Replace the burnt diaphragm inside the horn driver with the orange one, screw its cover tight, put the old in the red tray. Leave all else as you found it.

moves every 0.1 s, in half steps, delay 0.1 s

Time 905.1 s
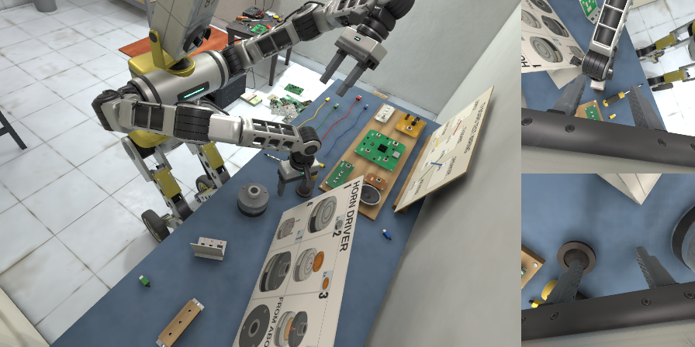C549 R544682389500600500408500461075e475610378 L553596405455583468461514591060e546588476

R500518500500500500477
R500518500
hold
R494516496
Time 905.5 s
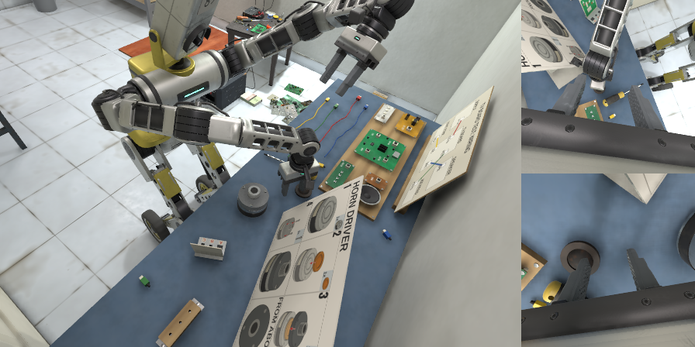C549 R545683390502600500408502461052e475610378 L553596405455583467461514591060e546588476

hold
hold
R494516496498500505508
hold
hold
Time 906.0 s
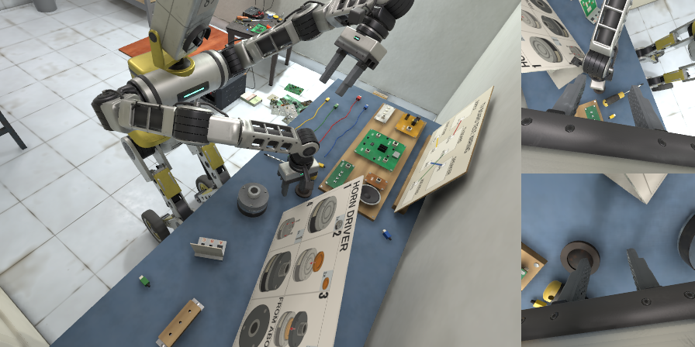C549 R544683389502600500408502461057e474610378 L553596405455583468461514591060e546588476

hold
R497512499
R497504499
R497492499500500504506
R499478498500500504500
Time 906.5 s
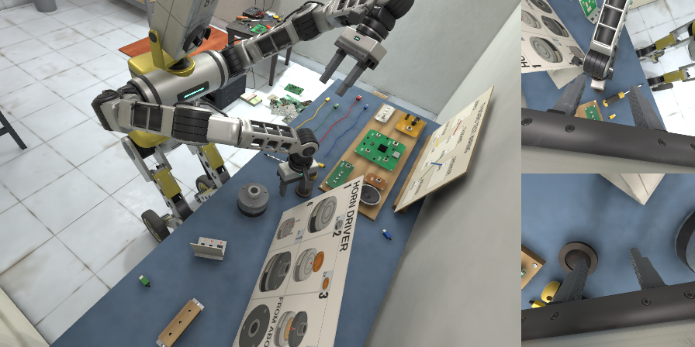C549 R544683389502600500408502460060e474610378 L553596405455583468461514591060e546588476

R500462500499500503509
R499454503
R500462500
R500482500
